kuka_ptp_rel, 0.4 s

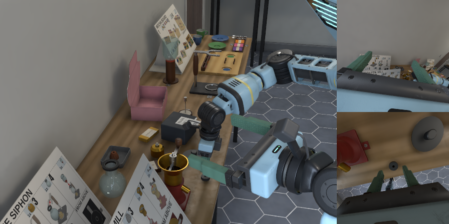R joints 87 46 -99 91 75 -69 -128, 492 -276 871, 8 -1 -100, -4 -100 1, 52. L joints 44 58 30 131 -95 75 23, 380 362 1401, 89 -46 -7, -44 -88 16, 110. Torso joints 505. Base. Camera 315 949 1792, 21 -84 -50, -97 -23 -2

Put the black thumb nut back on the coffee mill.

R: PTP_REL {A1 -1.26, A2 -1.76, A3 0.17, A4 -4.30, A5 3.49, A6 -1.12, A7 -3.43}
L: PTP_REL {A1 0.01, A2 0.01, A3 -0.05, A4 0.01, A5 -0.03, A6 -0.02, A7 0.02}
